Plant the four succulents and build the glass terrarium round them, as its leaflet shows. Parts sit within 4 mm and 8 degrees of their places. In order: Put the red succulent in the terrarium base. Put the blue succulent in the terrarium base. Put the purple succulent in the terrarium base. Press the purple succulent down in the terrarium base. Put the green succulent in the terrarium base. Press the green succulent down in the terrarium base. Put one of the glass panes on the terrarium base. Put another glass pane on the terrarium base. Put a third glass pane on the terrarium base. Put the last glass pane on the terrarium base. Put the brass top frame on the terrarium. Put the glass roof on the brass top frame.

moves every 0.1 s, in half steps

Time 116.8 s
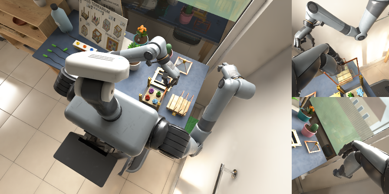C570 R606686353522594526490476596050t517513623i527580624m506580624r487540566e561703262 L533690338496593465411513544000t517463623i524450625m506450625r486457556e434688370

hold
hold
L500506500
L500512500
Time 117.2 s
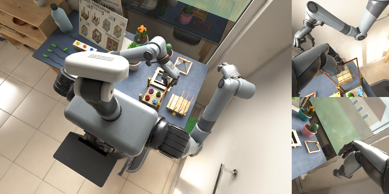C570 R606686353522594526490476596050t517513623i527580624m506580624r487540566e561703262 L533691338496593465411513544000t517463623i524450625m506450625r486457556e434688370

L498514500
L498514500
L500516498500498498500t505473488
L500518498
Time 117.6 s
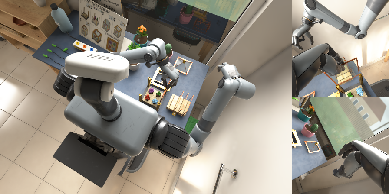C570 R606686353522594526490476596050t517513623i527580624m506580624r487540566e561703262 L532694338496593465411513543000t517463623i524450625m506450624r486457556e433689369

L500516500500500500500
L500514500
L500510500
L500508500
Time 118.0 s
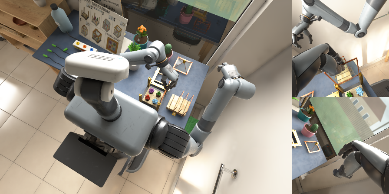C570 R606686353522594526490476596050t517513623i527580624m506580624r487540566e561703262 L533697338496593465411513544000t517464623i524450625m506451624r486457556e432690368

hold
hold
hold
L500520500
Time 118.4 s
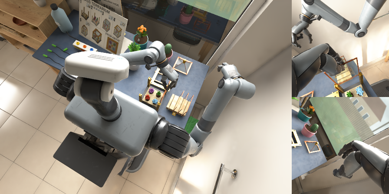C570 R606686353522594526490476596050t517513623i527580624m506580624r487540566e561703262 L533698338496593465411513544000t517464623i524450625m506451625r486457556e432690368

L500542500
L500560500
L500568500
L500574500
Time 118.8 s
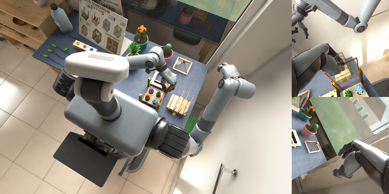C570 R606686353522594526490476596050t517513623i527580624m506580624r487540566e561703262 L533710338496593464411513543000t517464623i524450625m506451625r486457556e429693365

L500574500502498500500
L500570500
L500566500
L500552500500500502500
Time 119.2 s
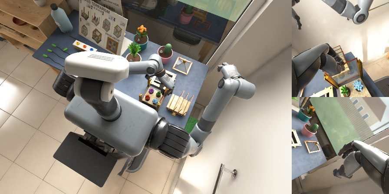C570 R606686353522594526490476596050t517513623i527580624m506580624r487540566e561703262 L533725338496594465411513543000t517464623i524450625m506451625r486457556e427696361

L500534500
L500516500
hold
L500504500
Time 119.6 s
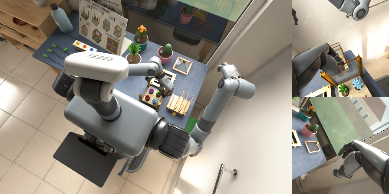C570 R606685353522594526490475596050t517513623i527580624m506580624r487540566e561703262 L533729338496593465411512543000t517464623i524450625m506451625r486457556e427697360

hold
Lt503479492i499512495m500510495
Lt501493498i500504499m500503499
L500502500t500501500i500499500m500499500
Lt500501500i500499500m500499500
Lt500501500i500498500m500498500
Lt500502499i500497500m500498499
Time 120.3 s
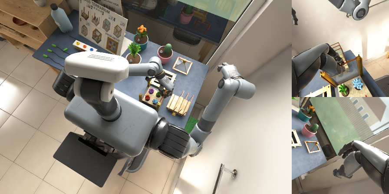C570 R606686353522594526490476596050t517513623i527580624m506580624r487540566e561703262 L533729338496594465411512543001t517466624i524448625m506449625r486457556e427697360

Lt500505500i501491501m500492500r500501502
Lt500510500i501487501m500488500r500501505
Lt500507500i501488500r500501505
Lt500502500i501495499r500501505
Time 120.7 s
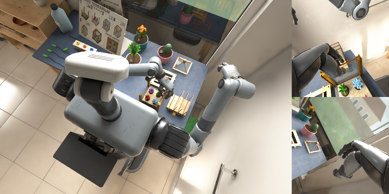C570 R606686353522594526490476596050t517513623i527580624m506580624r487540566e561703262 L533730338496593465410512543020t517474623i525437626m506438625r487458560e427697360

L500494500i500498499m500497500r500501505
L502474498502500498500t500504501i501495500m500493500r500501505
L508452497506500496500t500504500i501493500m500493500r500501504e506498504
L520444495515500491500m500494500
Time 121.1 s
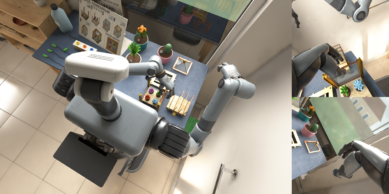C570 R606686353522594526490476596050t517513623i527580624m506580624r487540566e561703262 L534724338497594467411513543028t517476624i525432625m506432625r487459566e428696361

L535450490527500486500
L557468484541502479500
L573486479550502473500
L575500479554500470500
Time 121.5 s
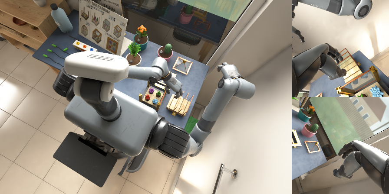C570 R606686353522594526490476596050t517513623i527580624m506580624r487540566e561703263 L546717336511599493413513547032t517477623i526429625m506429625r487460567e435695362

L569510479552500473500
L551518485541502479500
L533520490527502484500
L516516495
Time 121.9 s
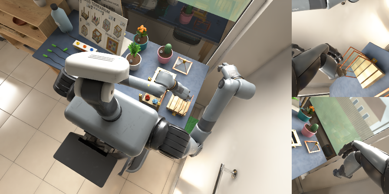C570 R606686353522594526490476596050t517513623i527580624m506580624r487540566e561703263 L558720333527594522415512551032t517477623i526429625m506429625r487460567e442697359

hold
hold
hold
hold
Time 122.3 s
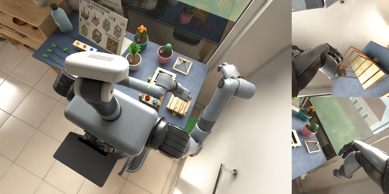C570 R606686353522594526490476596050t517513623i527580624m506580624r487540566e561703263 L558720333528593523415513551032t517477623i526429625m506429625r487460567e442697358

L498512500t500497500i500504500m500504500
L498526502t500495500i499505500m500505500
L498540502i499505500m500505500
L500544500t500496500i499506500m500505500
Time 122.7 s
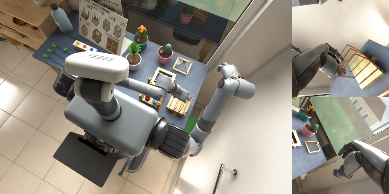C570 R606686353522594526490476596050t517513623i527580624m506580624r487540566e561703263 L558727333528593523415513551023t517473623i525434625m506434625r487460567e441698357

L500536500t500497500i499506500m500505500
L500524498t499497500i499506500m500505500
Lt499497500i499506500m500506500
L498504500t500497500i499506500m500505500
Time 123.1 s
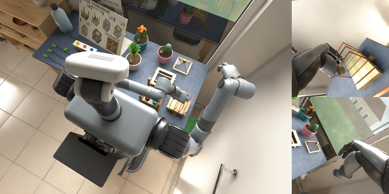C570 R606686353522594526490476596050t517513623i527580624m506580624r487540566e561703263 L558731333528593523415513551013t517469623i525441625m506440625r487460567e440699355

Lt500496501i499506500m500506500
L500500500t500496500i499506499m500506499
Lt500495500i500505500m500506500
Lt500494500
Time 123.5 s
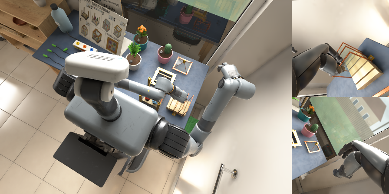C570 R606686353522594526490476596050t517513623i527580624m506580624r487540566e561703263 L558731333528593523415513551002t517465624i524447625m506447625r487460567e440699355

Li500502500
Lt501495498i500504498m500502498
Lt502485494i499510496m500508495r500500498
Lt503475488i499515493m500512492r500500497
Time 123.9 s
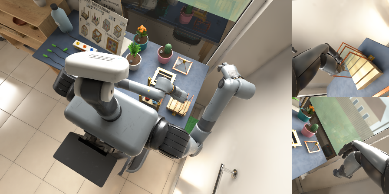C570 R606686353522594526490476596050t517513623i527580624m506580624r487540566e561703263 L558731333528593523415513551000t517463623i524448625m506448624r487460566e440699355

L500494500t503473488i499515493m500512493
L500474500i499516493m500513493r500500497
L500450500r500500497
L500424500t504474488
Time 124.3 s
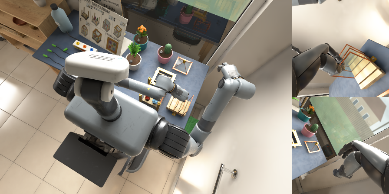C570 R606686353522594526490476596050t517513623i527580624m506580624r487540566e561703263 L558724333528593523415513551000t516462623i524449625m506449624r487460562e440698357

L496404502502504500500r500500497
L487394509500518500500
L475394520500532502500e502452556
L462400533500546502500m500512493r500499497
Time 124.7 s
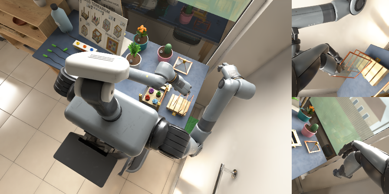C570 R606686353522594526490475596050t517513623i527580624m506580624r487540566e561703262 L555702336532593519425512565000t516462623i524449625m506449624r487460560e443691366

L452408539500558500500
L445424546498566500500
L443442548498572502500e483446541
L443462548498576502500r500499499
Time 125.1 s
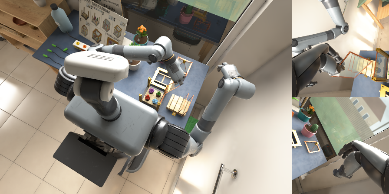C570 R606685353522594526490475596050t517513623i527580624m506580624r487540566e561703262 L543688345537593503465511593000t516462623i524449625m506449624r487459557e438678377

L443478546498576500500
L443490548498576500500
L443496548498574502500
L447502546498572502500
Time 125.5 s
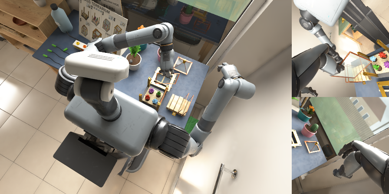C570 R606686353522594526490476596050t517513623i527580624m506580624r487540566e561703262 L530687354534592483519511597000t516462623i524449625m506449624r486458556e439671381

L453508543498566502500e517454519
L462516533500552502500e508448524
L473520524500534502500e503458518
L485516513500518502500e503480508
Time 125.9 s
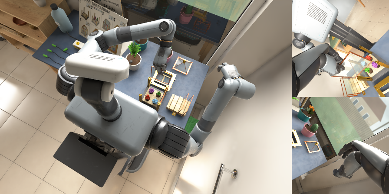C570 R606686353522594526490476596050t517513623i527580624m506580624r487540566e561703263 L523690360526593472551512585000t516462623i524449625m506449624r486458556e441663385

hold
hold
hold
hold
L502506500502500502500e502494502
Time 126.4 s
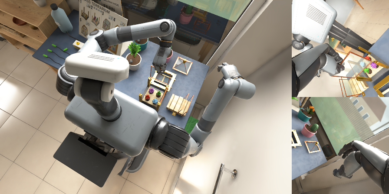C570 R606686353522594526490476596050t517513623i527580624m506580624r487540566e561703263 L523691360525593472552511585000t516462623i524448625m506449624r486458556e442662385

L502514500504502502500e502488504
L502516502e500486504
L500514502502500502500e500488504
L500516500e498494502
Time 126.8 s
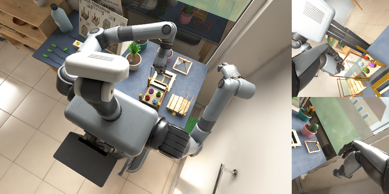C570 R606686353522594526490476596050t517513623i527580624m506580624r487540566e561703263 L523695360523594474552511584000t516462623i524448625m506449624r486458556e442659386

L498518500e498506498
L500516500e498510496
L500514500e498506498
L500510500
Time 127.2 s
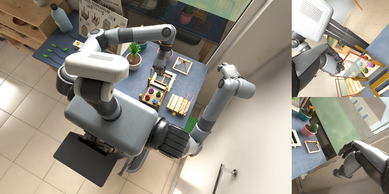C570 R606686353522594526490476596050t517513623i527580624m506580624r487540566e561703262 L523698360523594474552511584000t516462623i524448625m506449624r486458556e442660385

L500508500
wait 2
Li499516492m500511494r500499500
hold
L498502500
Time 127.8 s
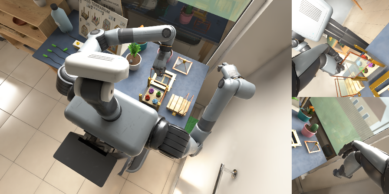C570 R606686353522594526490476596050t517513623i527580624m506580624r487540566e561703263 L523699360523594474552511585000t516462623i524449625m506449624r486457556e442661385

L500518500
L500538500
L500558500
L500570500
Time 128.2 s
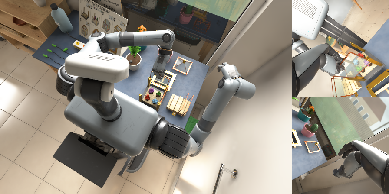C570 R606686353522594526490476596050t517513623i527580624m506580624r487540566e561703263 L524709360523594473552511584000t516462623i524448625m506449624r486457556e442664384

L500572498
L500572498
L500570498502500502500e507518489
L500564500
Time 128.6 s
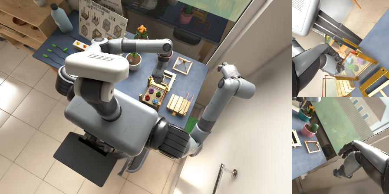C570 R606686353522594526490476596050t517513623i527580624m506580624r487540566e561703263 L524724360522594474552511585000t516462623i524449625m506449624r486457556e443670381

L500550502
L500534500
L500516500
hold
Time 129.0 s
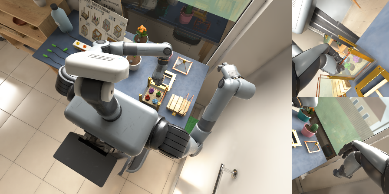C570 R606686353522594526490476596050t517513623i527580624m506580624r487540566e561703262 L524730360523594474552511585000t516462623i524448625m506449624r486457556e444672379

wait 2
Lt503480492i499513495m500508496
L500498498t501493498i500504499m500503499
Lt500501500i500499500m500499500
Lt500501500i500499500m500499500
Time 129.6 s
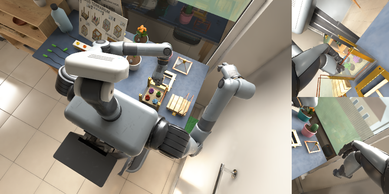C570 R606686353522594526490476596050t517513623i527580624m506580624r487540566e561703263 L524730360523594474552511585000t517464623i524448625m506448624r486457556e444672379

Lt500501499i500498499m500498499
Lt500502500i500497500m500498500
Lt500505500i501492500m500492500r500501502
Lt500509500i501489500m500490500r500501505
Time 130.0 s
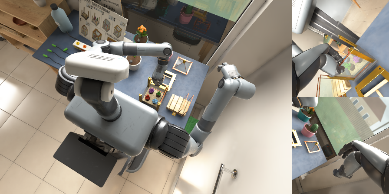C570 R606686353522594526490476596050t517513623i527580624m506580624r487540566e561703262 L524730360523594474552511585008t517467623i524442625m506443624r486457557e444672379

Lt500506500i501492499m500491500r500501505
L500492500500498500500t500502500i500497499m500496500r500501505
R500500500 L504470498500494500500t500504500i501494500m500494500r500501505
L511454491502486498500t500506501i501493501m500492501r500501504
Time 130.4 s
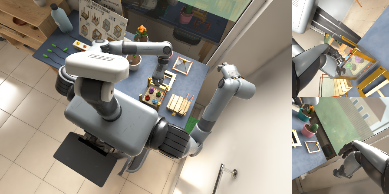C570 R606686353522594526490476596050t517513623i527580624m506580624r487540566e561703262 L525726359524594475549510586022t517473623i525434624m506435624r487459564e444672380

L523450480504472496500r500501504
L536454468506456496500t500503500
L549464459508440493500m500499500
L559476452507430491500e472510498
